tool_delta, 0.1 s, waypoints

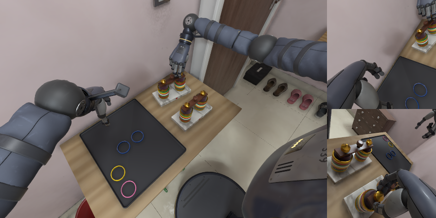R 71 513 585, 0 100 0, -52 0 -86, 28, tips 15 25 125, 24 69 125, 6 69 125, -10 40 66, -21 39 60. L -198 393 266, 0 100 0, 27 0 -96, 64, tips 15 -7 124, 24 -86 126, 6 -86 126, -10 -40 66, -21 -38 59. Base. Camera 645, -3 82 57, 100 3 0

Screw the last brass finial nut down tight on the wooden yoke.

R500500499500500502498t500502500i500500500m500499500r500500500l500500500 L500500500500500501499t500500500i500500500m500500500r499499499l501500499
